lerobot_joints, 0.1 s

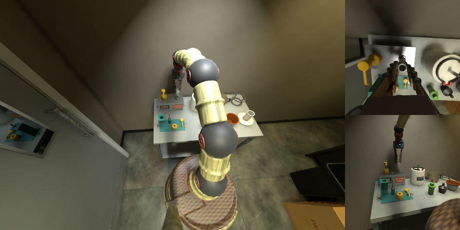R joints 9 25 33 58 0 64 0, 722 -113 239, -1 0 -100, -16 -99 0, 25. Torso joints 254. Camera 47 167 933, 52 -18 -83, -33 -94 0
{"j1.pos": 9.5, "j2.pos": 25.4, "j3.pos": 32.9, "j4.pos": 58.3, "j5.pos": 0.2, "j6.pos": 63.5, "j7.pos": -0.2, "grip.pos": 19, "t1.pos": 254.0}

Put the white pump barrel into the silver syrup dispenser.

{"j1.pos": 9.5, "j2.pos": 26.5, "j3.pos": 34.2, "j4.pos": 58.6, "j5.pos": 0.3, "j6.pos": 60.7, "j7.pos": -0.3, "grip.pos": 0, "t1.pos": 254.0}
